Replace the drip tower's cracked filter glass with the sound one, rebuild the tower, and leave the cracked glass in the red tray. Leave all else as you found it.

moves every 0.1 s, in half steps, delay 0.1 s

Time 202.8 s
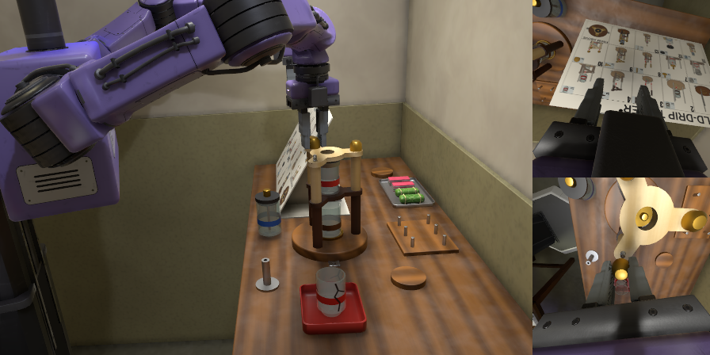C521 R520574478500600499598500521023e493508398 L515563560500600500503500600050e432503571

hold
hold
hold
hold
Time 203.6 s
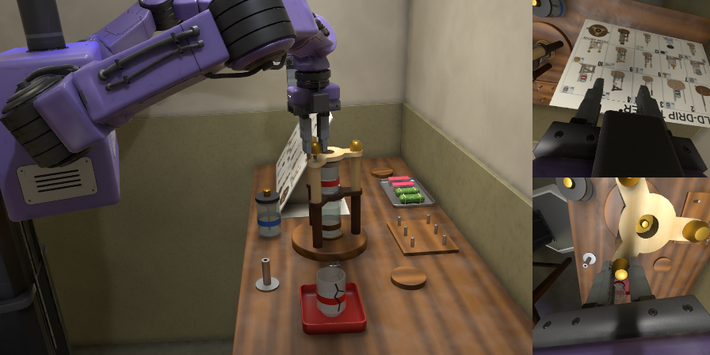C521 R520577479500600500597500523023e494510400 L515563560500600500503500600050e432503571

R500512500
R500512500
R500514500
R500514500
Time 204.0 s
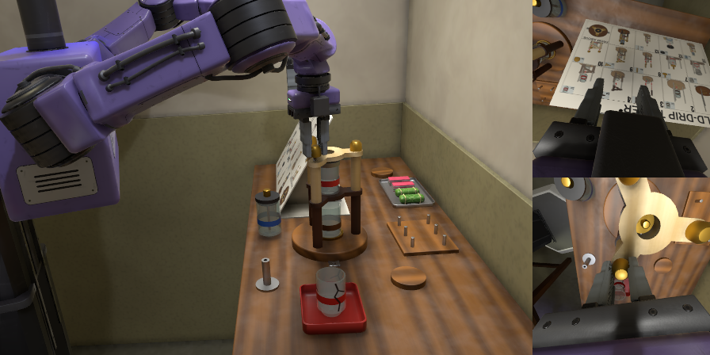C521 R520579479500600500597500523023e494510400 L515563560500600500503500600050e432503571

R500512500
hold
hold
hold
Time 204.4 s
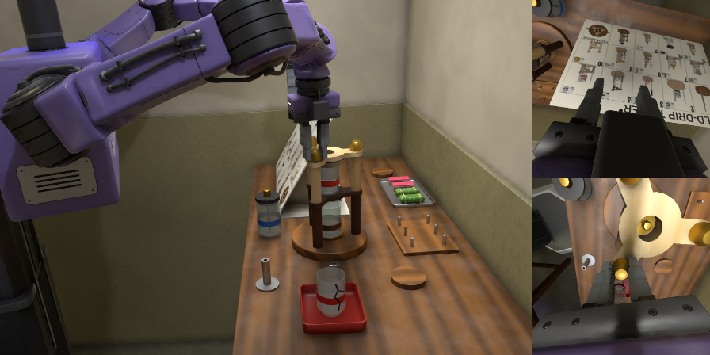C521 R520580479500600500597500523023e494511400 L515563560500600500503500600050e432503571

R500502500500548500500
R500502500500596500500
R500502500500638500500
R501502498500656500500
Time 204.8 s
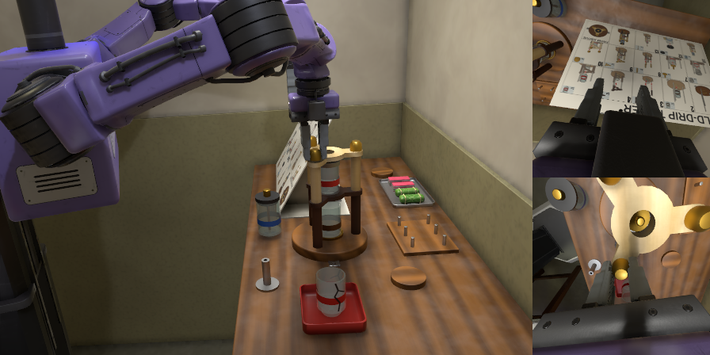C521 R520581479500600500600500496023e494512400 L515563560500600500503500600050e432503571

R501502498500662500500
R501502498500664500500
R501502498500662500500
R501502498500662500500
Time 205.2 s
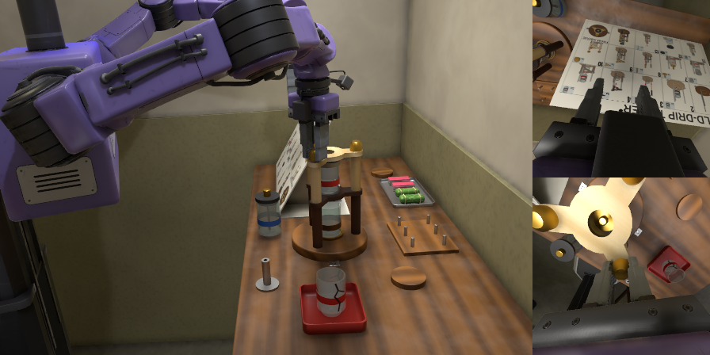C521 R520581479500600500563500422023e495513400 L515563560500600500503500600050e432503571

R501502498500662500500
R501502498500664500500
R501502498500664500500
R501502498500664500500
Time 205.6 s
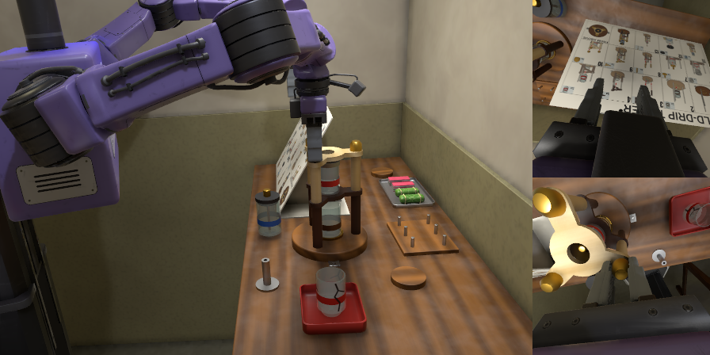C521 R520581479500600500481500402023e495514399 L515563560500600500503500600050e432503571

R501502498500664500500
R501502498500662500500
R501502498500662500500
R501502498502662501500
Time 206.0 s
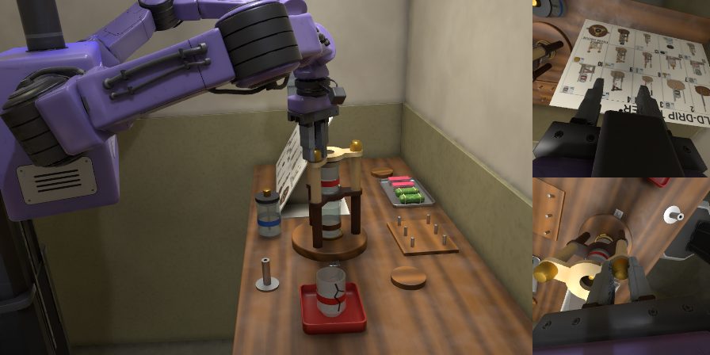C521 R520581479500600500413500451023e496515399 L515563560500600500503500600050e432503571

R501502498502664501500
R500502497500656500500e505522494
R500502497500616500500
R500502497502560501513
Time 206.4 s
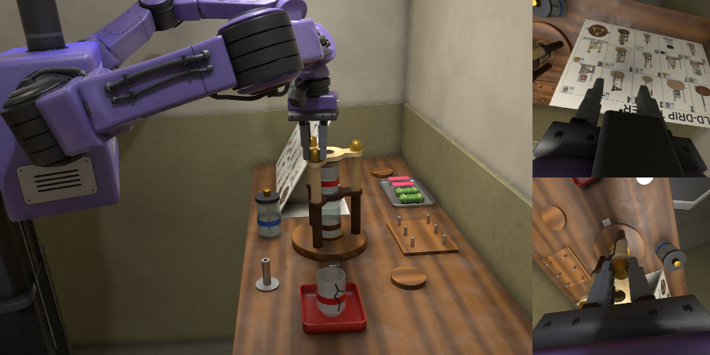C521 R520581479500600500408500540023e496518398 L515563560500600500503500600050e432503571

R500502497502482501500
R501502498500414500500
R500500500500370500500
R499500502500348500500
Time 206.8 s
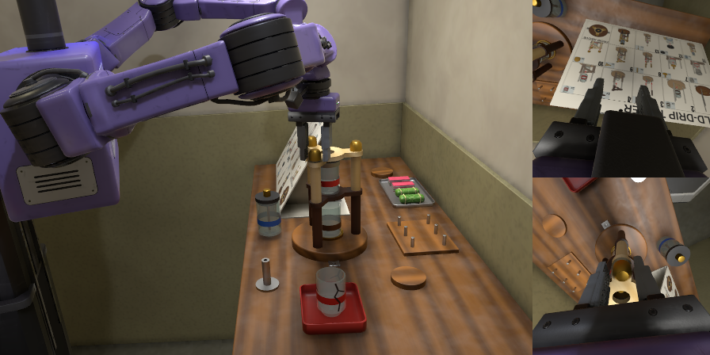C521 R520581478500600500403500526036e496519398 L515563560500600500503500600050e432503571

R499500502500342500500
R500500500500338500500
R500498500501338498500
R500498500501338498500
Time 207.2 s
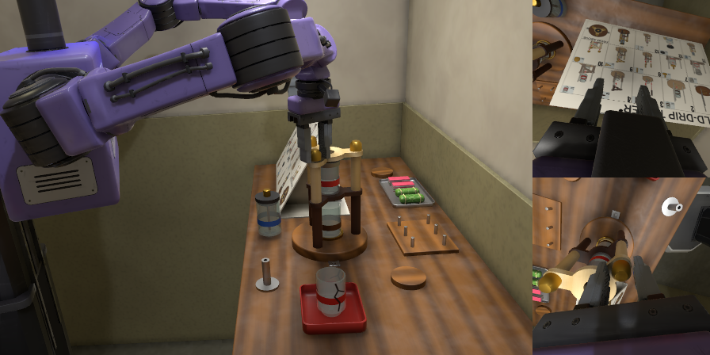C521 R520581479500600500416500445036e496517399 L515563560500600500503500600050e432503571

R500500500500338500500
R500500500500338500500
R500500500500338500500
R500500500500338500500
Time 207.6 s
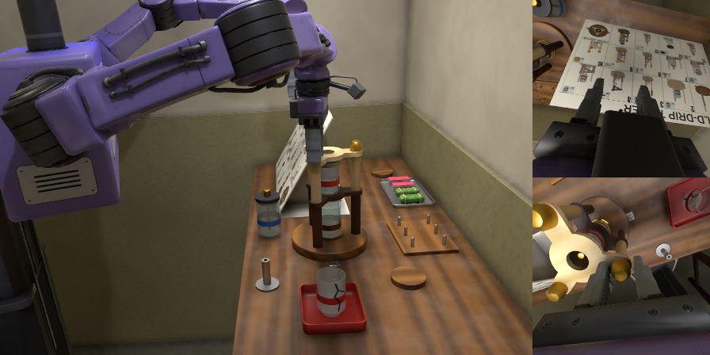C521 R520581479500600500487500401036e495515399 L515563560500600500503500600050e432503571

R498500499500338500500
R500498500501338498500
R500498500501338498500
R500500500500338500500
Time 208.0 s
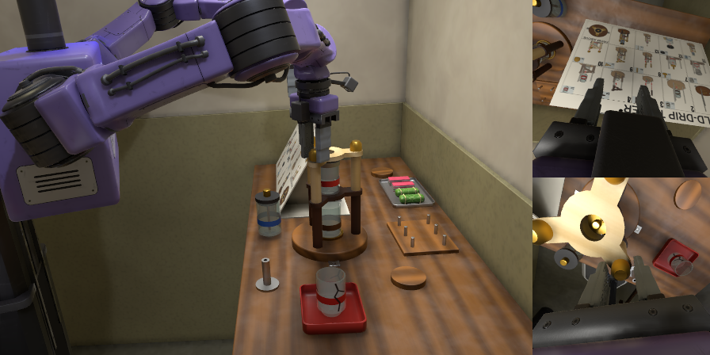C521 R520581479500600500567500426036e495513400 L515563560500600500503500600050e432503571

R500500500500338500500
R500500500500338500500
R500500500500338500500
R498500499500338500500
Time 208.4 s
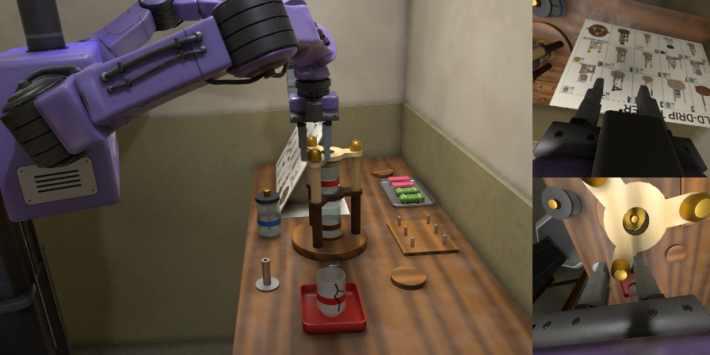C521 R520581479500600500600500503036e494512400 L515563560500600500503500600050e432503571

R498500499500336500500
R500500500500336500500
R500500500500338500500
R500500500500338500500
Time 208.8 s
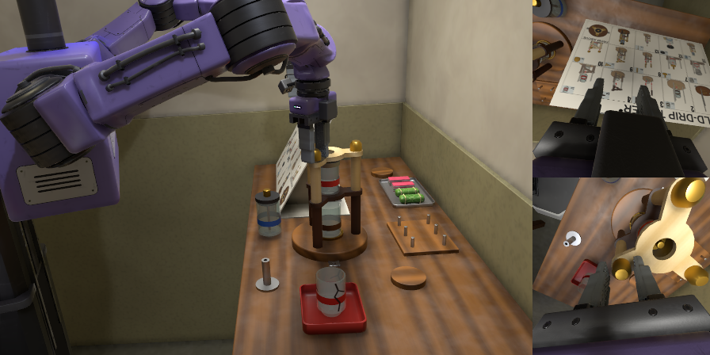C521 R520581478500600500562500579036e494511400 L515563560500600500503500600050e432503571

R500500500500338500500
R500500500500346500500
R500500500500386500500
R500498500500440500481
